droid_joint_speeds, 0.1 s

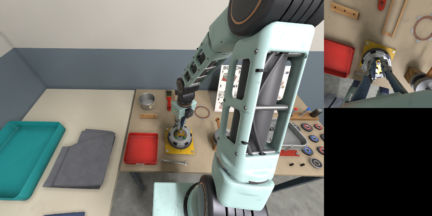R joints 5 28 14 128 -15 26 -12, 402 49 121, 0 0 -100, 55 -84 0, 16. Torso joints 403. Base. Camera -4 137 754, 63 1 -77, 2 -100 0

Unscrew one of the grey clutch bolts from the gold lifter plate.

[-0.53, -0.07, -0.60, 0.06, 0.58, -0.10, 1.68, 0.88, 0.000, 0.000, 0.000, 0.00]
